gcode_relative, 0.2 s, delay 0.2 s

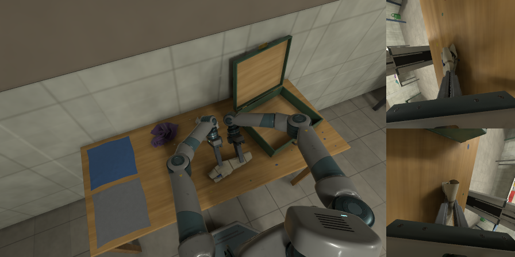R 514 -168 45, -68 0 -73, -73 0 68, 16. L 533 -43 57, -68 0 -73, 73 0 -68, 2. Base. Camera 139 231 1168, 52 -16 -84, -36 -93 -4

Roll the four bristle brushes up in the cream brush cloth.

T1 G91 G1 X10.0 Y0.2 Z-2.4 A0.2 B-3.4 C0.0 S13.9
T2 G91 G1 X10.6 Y-0.7 Z-1.4 A-0.2 B-3.9 C0.0 S5.0
